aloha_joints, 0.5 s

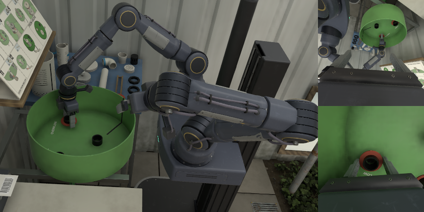R joints -17 62 -5 78 -20 47 -3, 549 -61 799, 0 1 -100, -52 85 0, 65. L joints -36 -33 -35 106 1 85 -68, 274 272 1182, 26 -63 -73, 93 38 0, 110. Torso joints 505. Base. Camera 307 965 1749, -9 -77 -63, -99 1 13
[-0.623, -0.581, -0.607, 1.857, 0.018, 1.485, -1.182, 1.00, -0.293, 1.086, -0.091, 1.353, -0.350, 0.816, -0.046, 0.59, 0.505, 0.000, 0.000, 0.000]

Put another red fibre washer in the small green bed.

[-0.623, -0.581, -0.607, 1.857, 0.019, 1.486, -1.183, 1.00, -0.292, 1.101, -0.095, 1.349, -0.352, 0.805, -0.042, 0.73, 0.505, 0.000, 0.000, 0.000]
